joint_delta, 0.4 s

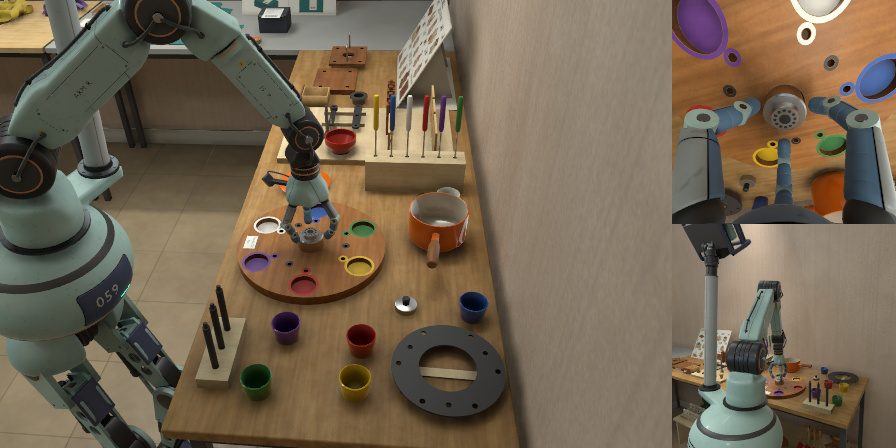R joints -37 39 103 -7 32 -20, 390 304 67, 1 0 -100, 46 89 1, 63, tips 0 -39 146, 35 20 147, -34 20 147. Torso joints 298. Base. Camera 868 -600 882, -33 71 -62, 92 40 -3

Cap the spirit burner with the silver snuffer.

R530509402518587450465t500518497i481489496m519489496 B500500500
